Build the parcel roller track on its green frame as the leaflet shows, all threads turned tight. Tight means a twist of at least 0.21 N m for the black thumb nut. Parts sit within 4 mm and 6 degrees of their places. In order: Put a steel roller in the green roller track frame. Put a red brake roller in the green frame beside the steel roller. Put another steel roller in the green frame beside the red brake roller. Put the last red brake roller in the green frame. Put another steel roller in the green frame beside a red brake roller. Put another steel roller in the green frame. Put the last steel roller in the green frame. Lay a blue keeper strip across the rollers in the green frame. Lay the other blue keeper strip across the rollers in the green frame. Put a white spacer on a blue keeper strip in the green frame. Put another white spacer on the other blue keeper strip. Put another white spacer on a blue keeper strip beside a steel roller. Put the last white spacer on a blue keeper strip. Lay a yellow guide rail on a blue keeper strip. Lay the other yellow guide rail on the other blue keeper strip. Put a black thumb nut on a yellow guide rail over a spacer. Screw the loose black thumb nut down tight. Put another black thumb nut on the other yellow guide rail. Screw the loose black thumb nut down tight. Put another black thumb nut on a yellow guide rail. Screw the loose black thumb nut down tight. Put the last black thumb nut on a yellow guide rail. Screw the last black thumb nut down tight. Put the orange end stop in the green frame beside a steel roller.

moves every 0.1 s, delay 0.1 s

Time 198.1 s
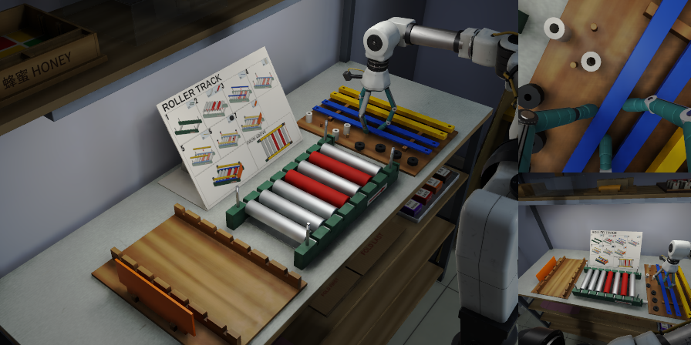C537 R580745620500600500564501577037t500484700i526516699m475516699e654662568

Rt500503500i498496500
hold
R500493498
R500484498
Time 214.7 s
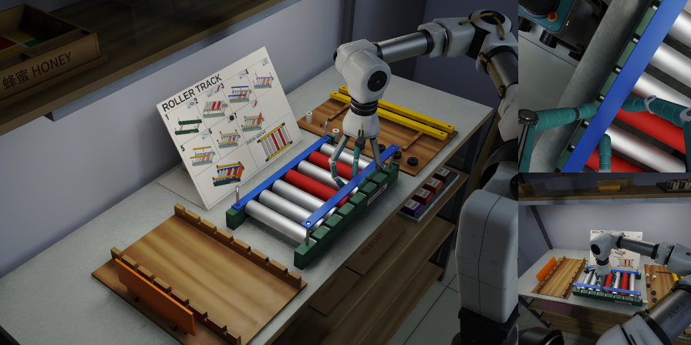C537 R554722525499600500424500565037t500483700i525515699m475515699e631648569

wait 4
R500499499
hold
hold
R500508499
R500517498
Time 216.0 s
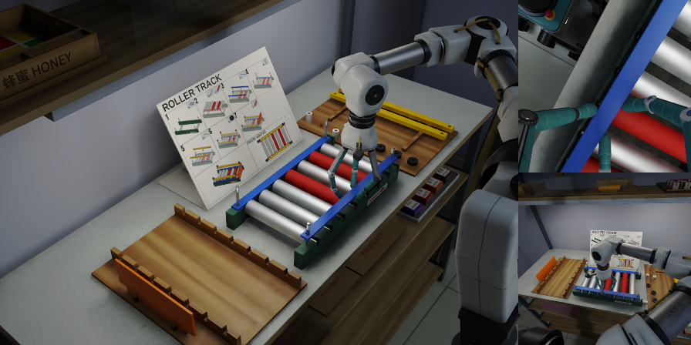C537 R554731525500600499424500565037t500483700i525515699m475515699e630652570

R500515499e501503500
Re502501500
hold
hold
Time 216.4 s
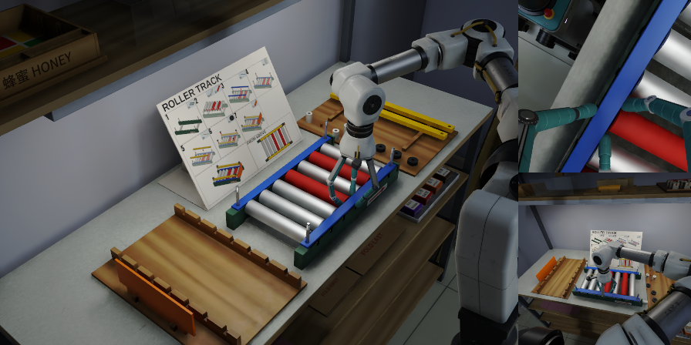C537 R554736525500600499424501565037t500483700i525515699m475515699e629653570

hold
Rt500498499i503502500m497502500
hold
Ri503502500m497502500
Rt500496500i503501500m497501500
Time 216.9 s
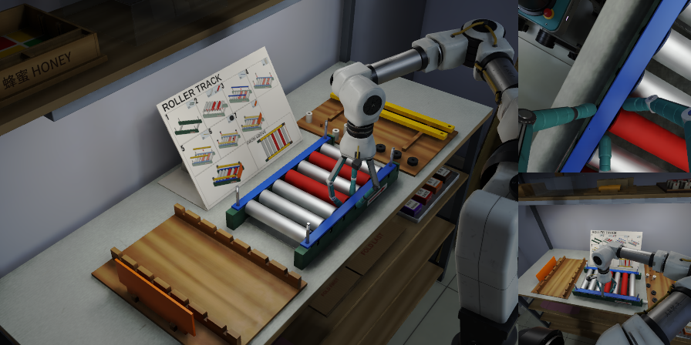C537 R554736525500600499424501565042t500482700i527516699m473516699e629653570

Ri502501500
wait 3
Ri501501500
Rm499501500
hold
hold
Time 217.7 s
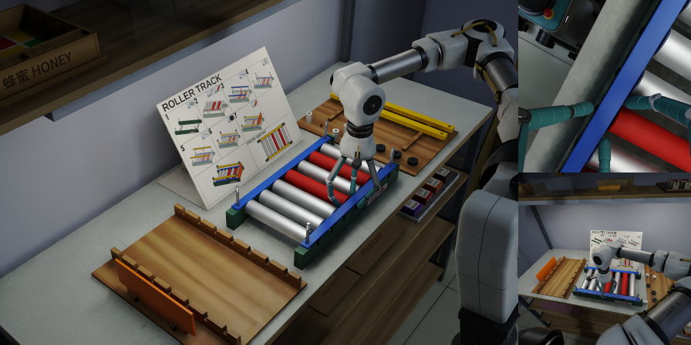C537 R554736525500600499424501565049t500478700i531518699m470518699e629653570

R500492498t500497500i496497500m505497500
R501485499i491495500m509495500
R503480504500500502500t500502499i496497500m504498500
R507480510499500503500t500499500i500500501
R512479520497500506500i498499500m502499500
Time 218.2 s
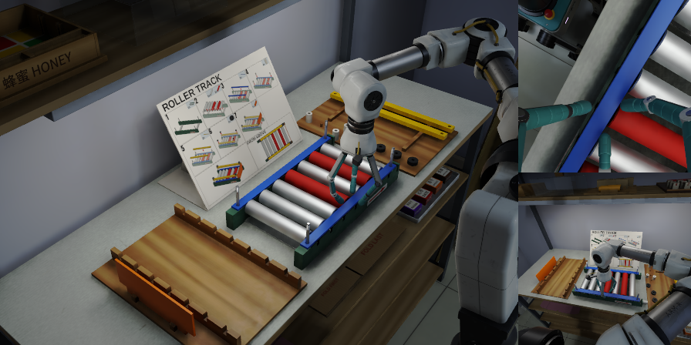C537 R554733525500600499424500565040t500476699i524514699m476514699e631652570

R518476530495501508500t500502499i494497499m505496499
R524472540494501511500t500499500i498499500m501499500
R528468547493502512500t500501500i499499500m501499500
R530467550493502513500t500498501i501500501m499501501
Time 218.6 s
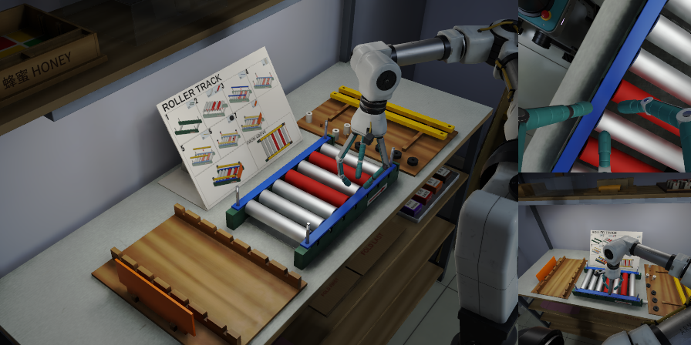C537 R559725534491599494424497565036t500477699i521512699m479512699e648654569

R529467549493501513500
R525471543494501512500
R521475536494501510500
R515481527496501507500
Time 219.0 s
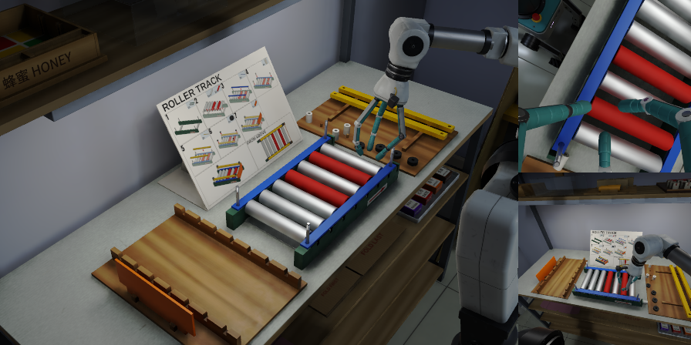C537 R568715550476596486426491567038t500475700i522513700m477513700e673659562

R511486520497501505500
R506491511
hold
hold
